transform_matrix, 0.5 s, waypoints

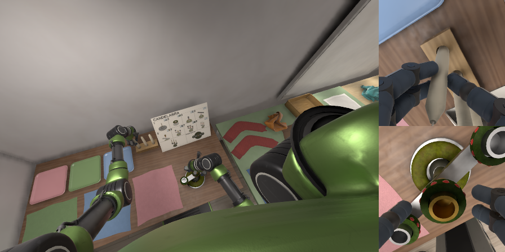R 279 -131 181, -1 -3 -100, -47 -88 3, 63, tips 0 -41 145, 12 39 147, -12 39 147. L 630 190 143, -3 2 -100, 81 -58 -3, 7, tips 0 13 145, 12 -12 147, -12 -11 146. Base. Head -20 58. Camera 98 -24 1039, 50 -18 -85, -34 -94 0
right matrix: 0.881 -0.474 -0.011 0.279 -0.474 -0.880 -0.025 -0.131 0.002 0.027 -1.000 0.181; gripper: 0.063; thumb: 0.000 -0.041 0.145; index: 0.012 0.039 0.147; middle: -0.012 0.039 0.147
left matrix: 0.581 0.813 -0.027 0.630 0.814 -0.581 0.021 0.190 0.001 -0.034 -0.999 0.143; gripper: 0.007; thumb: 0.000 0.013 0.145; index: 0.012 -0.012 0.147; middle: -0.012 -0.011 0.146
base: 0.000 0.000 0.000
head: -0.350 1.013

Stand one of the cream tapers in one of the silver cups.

right matrix: 0.840 -0.542 -0.016 0.305 -0.543 -0.840 -0.003 -0.165 -0.012 0.011 -1.000 0.227; gripper: 0.064; index: 0.012 0.040 0.147; middle: -0.012 0.041 0.147
left matrix: 0.596 0.803 -0.027 0.624 0.803 -0.595 0.021 0.189 0.001 -0.034 -0.999 0.215; gripper: 0.000; thumb: 0.000 0.006 0.142; index: 0.012 -0.005 0.143; middle: -0.012 -0.006 0.144
head: -0.352 1.013
